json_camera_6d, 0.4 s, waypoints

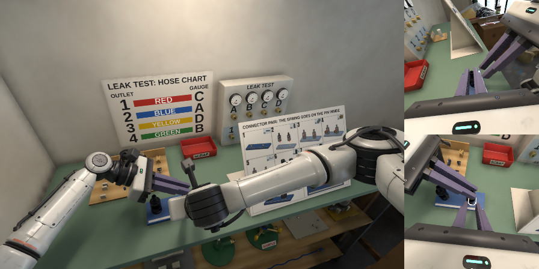R -34 204 563, -17 32 93, 96 -15 22, 24. L -52 172 590, 85 35 40, 16 56 -82, 12. Base. Camera 557, 0 -83 -56
{"right": {"position": [-0.034, 0.204, 0.563], "rotation": [-0.208, -0.936, 0.285, 0.964, -0.146, 0.223], "gripper": 0.024}, "left": {"position": [-0.052, 0.172, 0.590], "rotation": [0.507, -0.755, -0.415, 0.161, 0.556, -0.815], "gripper": 0.012}, "base": [0.000, 0.000, 0.000]}

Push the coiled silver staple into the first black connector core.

{"right": {"position": [-0.036, 0.203, 0.568], "rotation": [-0.208, -0.936, 0.285, 0.964, -0.146, 0.223], "gripper": 0.018}, "left": {"position": [-0.052, 0.172, 0.590], "rotation": [0.508, -0.756, -0.414, 0.160, 0.555, -0.817], "gripper": 0.008}, "base": [0.000, 0.000, 0.000]}
